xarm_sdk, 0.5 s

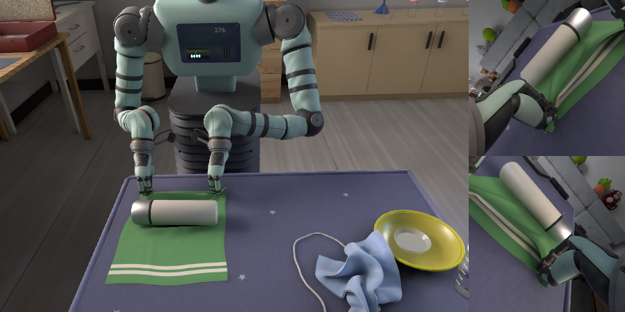R 444 -163 681, 2 0 -100, 100 0 2, 0, tips 12 29 103, 17 34 103, 4 38 103. L 442 26 682, 2 0 -100, -100 0 -2, 0, tips 13 -30 103, 18 -36 103, 4 -38 104. Base. Camera 1252 126 1317, -84 -5 -54, -4 100 -3
right.set_servo_cartesian([444.2, -163.1, 681.3, 178.6, -0.3, 90.2])
right.set_gripper_position(0)
right.move_thumb(11.7, 29.0, 102.7)
right.move_index(17.2, 34.5, 102.6)
right.move_middle(4.2, 38.3, 102.5)
left.set_servo_cartesian([441.8, 26.4, 682.3, -178.6, 0.1, -89.9])
left.set_gripper_position(0)
left.move_thumb(13.2, -30.5, 102.5)
left.move_index(18.1, -36.0, 103.3)
left.move_middle(3.7, -37.9, 103.9)
base.move(0.0, 0.0, 0.0)

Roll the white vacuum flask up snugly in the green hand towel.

right.set_servo_cartesian([452.7, -164.4, 692.7, 178.5, -0.2, 90.2])
right.move_thumb(14.8, 42.6, 98.6)
right.move_index(15.7, 27.1, 98.8)
right.move_middle(4.3, 38.0, 102.5)
left.set_servo_cartesian([448.2, 26.2, 692.6, -178.9, 0.1, -89.9])
left.move_thumb(14.8, -44.7, 97.8)
left.move_index(15.8, -26.1, 98.3)
left.move_middle(3.9, -32.3, 101.6)
base.move(0.0, -0.1, 0.0)
